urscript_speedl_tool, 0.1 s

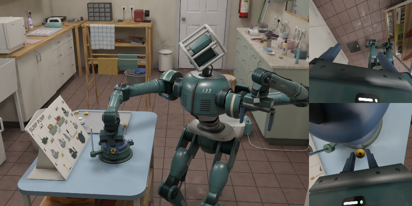R -208 843 1393, -1 98 21, 100 0 3, 33. L 424 606 1215, 0 100 1, -80 0 59, 110. Base. Camera 924, 0 39 92, 100 0 0

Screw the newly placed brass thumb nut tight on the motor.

speedl(in_tool([0.000, 0.010, 0.003, 0.46, 0.01, -2.16]), a=5) # right
rq_move(179) # right
speedl(in_tool([0.000, 0.000, 0.000, 0.00, 0.00, 0.00]), a=5) # left
rq_move(0) # left
set_base([0.000, 0.000, 0.00])
